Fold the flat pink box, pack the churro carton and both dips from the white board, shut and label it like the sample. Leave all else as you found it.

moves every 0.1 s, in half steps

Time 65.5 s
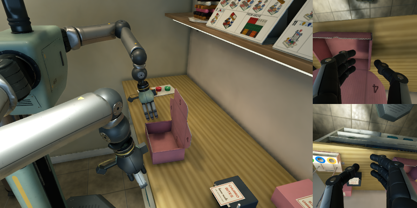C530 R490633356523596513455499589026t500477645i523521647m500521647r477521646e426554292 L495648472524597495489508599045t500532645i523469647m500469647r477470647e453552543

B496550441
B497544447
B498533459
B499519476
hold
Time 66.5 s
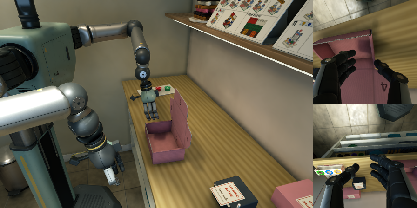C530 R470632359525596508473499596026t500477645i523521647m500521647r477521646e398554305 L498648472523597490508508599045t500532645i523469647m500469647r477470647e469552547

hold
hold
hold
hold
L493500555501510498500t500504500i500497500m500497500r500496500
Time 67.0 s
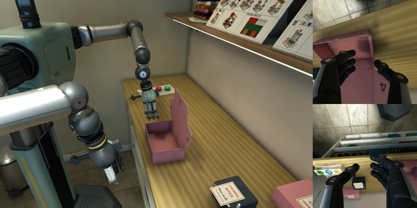C530 R470632359525596507473500596026t500477645i523521647m500521647r477521646e398554306 L498648472523597490508508599045t500532645i523469647m500469647r477470647e469552548

L489502608501520498500t500507500i500493500m500493500r500493500
L486502631500522497500t500510500i500490500m500490500r500490500
L485502633501522498500t500511500i500489500m500489500r500489500e409498607
L484502627501522498500t500512500i500488500m500489500r500488500e406500591
L487502624501524498500t500513500i500488500m500488500r500488500e399506584
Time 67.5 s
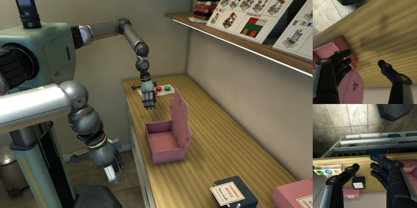C530 R470632360525596507473500596026t500477645i523521647m500521647r477521646e398554306 L496649505523596487528507596069t500544645i523457647m500457647r477457647e447552576

L488502623501524498500e399508571
L488502625502524497500m500495500
L487504627504522498500
L486502626504522498500
L487502624501524498500
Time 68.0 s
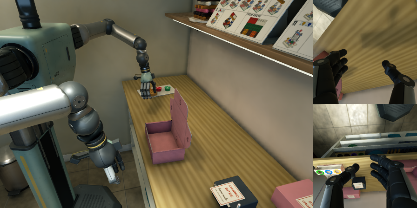C530 R470632359525596507473500596026t500477645i523521647m500521647r477521646e398554306 L493649535521596484546505589086t500553645i523449647m500449647r477449647e419556591

L488502623501524498500
L488502623502522497500
L489502621502522497500
L488502623504524498500
L487502624504524498500
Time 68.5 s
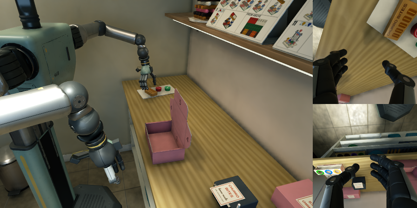C530 R470632359525596507473500596026t500477645i523521647m500521647r477521646e398554306 L490650573519596480566502575087t500553645i523449647m500449647r477449647e405559595

L488504623502522497500
L488510620501522498500
L491540592501518498500
L494568563503512500500e542500492
L495552532e532496495
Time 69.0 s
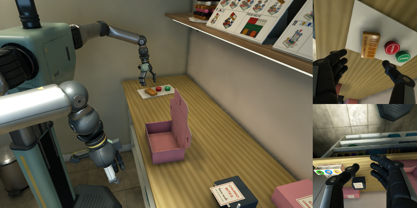C530 R470632360525596507473500596026t500477645i523521647m500521647r477521646e398554306 L488659600517596477578501563087t500553645i523449647m500449647r477449647e410559594

Le512498497
L497498498501500498500
L494496498501500498500
hold
L501504498t500497500i500501500m500501500r500502500
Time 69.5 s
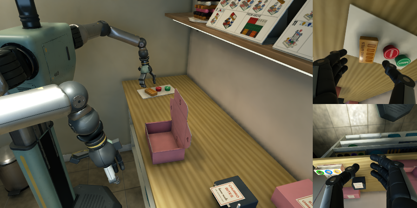C530 R470632360525596507473500596026t500477645i523521647m500521647r477521646e398554306 L488661602517596478578500562087t500553645i523449647m500449647r477449647e411559594

L512534494500502500500t500493500i500505500m500505500r500505500
L519562492500506500500t500490500i500508500m500508500r500509500
L513562493t500490500i500510500m500511500r500510500
L504542498t500492500i500511500m500511500r500511500
L496522499i500511500m500512500r500511500
